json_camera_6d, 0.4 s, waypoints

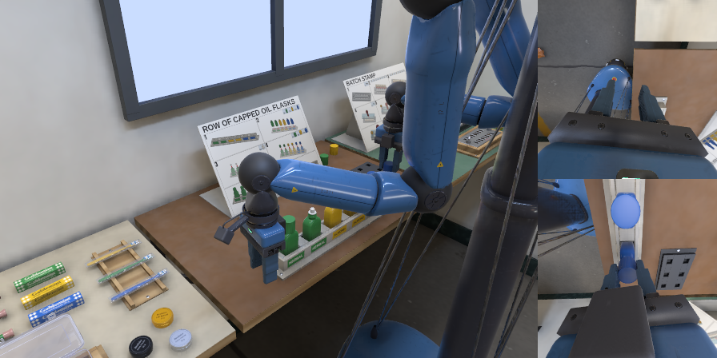R 370 -40 1229, 3 87 49, -76 -30 58, 32. L -11 184 820, 3 87 49, -51 -41 75, 43. Base. Camera 710, -2 -87 -49
{"right": {"position": [0.370, -0.040, 1.229], "rotation": [-0.652, 0.384, -0.654, -0.758, -0.301, 0.579], "gripper": 0.032}, "left": {"position": [-0.011, 0.184, 0.820], "rotation": [-0.860, 0.272, -0.433, -0.510, -0.414, 0.754], "gripper": 0.043}, "base": [0.000, 0.000, 0.000]}

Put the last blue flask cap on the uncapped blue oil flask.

{"right": {"position": [0.371, -0.037, 1.231], "rotation": [-0.994, -0.026, 0.109, 0.108, -0.491, 0.865], "gripper": 0.023}, "left": {"position": [-0.011, 0.183, 0.821], "rotation": [-0.860, 0.271, -0.433, -0.510, -0.414, 0.754], "gripper": 0.043}, "base": [0.000, 0.000, 0.001]}
